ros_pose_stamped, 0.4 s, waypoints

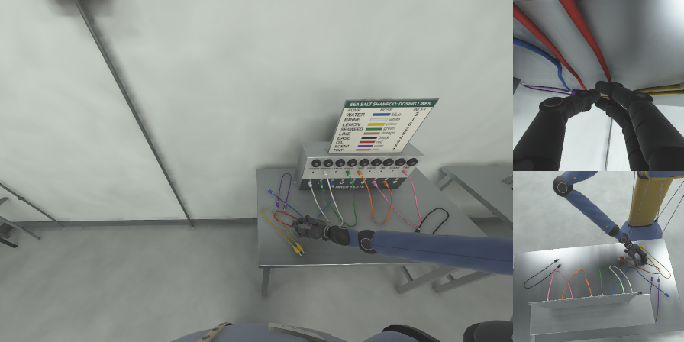R 632 -239 880, 58 57 -59, -76 64 -13, 0, tips 0 -8 174, 15 4 176, -15 4 177. Base. Camera 138 -10 1749, 73 -1 -68, -1 -100 -1
pose: {position: {x: 0.6316, y: -0.2387, z: 0.8802}, orientation: {x: -0.403, y: 0.795, z: 0.137, w: 0.431}}
gripper: {position: 0.0000}
thumb: {thumb_x: 0.0000, thumb_y: -0.0082, thumb_z: 0.1740}
index: {index_x: 0.0152, index_y: 0.0036, index_z: 0.1762}
middle: {middle_x: -0.0152, middle_y: 0.0037, middle_z: 0.1766}
base: {forward: 0.0000, left: 0.0000, turn_left: 0.000}

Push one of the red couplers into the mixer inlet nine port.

pose: {position: {x: 0.6177, y: -0.2323, z: 0.8794}, orientation: {x: -0.403, y: 0.795, z: 0.138, w: 0.431}}
gripper: {position: 0.0003}
thumb: {thumb_x: 0.0000, thumb_y: 0.0131, thumb_z: 0.1623}
index: {index_x: 0.0152, index_y: -0.0143, index_z: 0.1676}
middle: {middle_x: -0.0152, middle_y: -0.0142, middle_z: 0.1672}
